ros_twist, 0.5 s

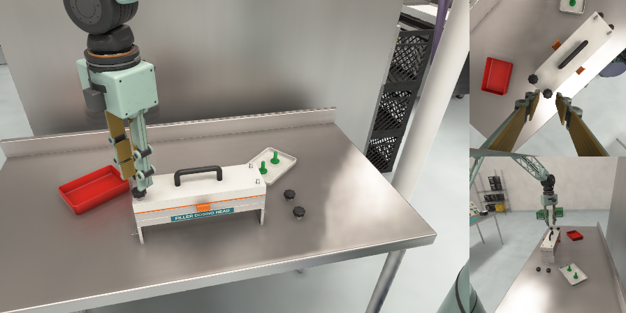R 740 -384 1053, 0 0 -100, -60 80 0, 45. Base. Camera 674 234 1505, -19 -80 -57, -97 23 1

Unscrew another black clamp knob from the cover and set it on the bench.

twist: {linear: {x: -0.001, y: 0.000, z: -0.047}, angular: {x: 0.00, y: 0.00, z: 0.00}}
gripper: {position: 0.045}
cmd_vel: {linear: {x: 0.000, y: 0.000}, angular: {z: 0.000}}
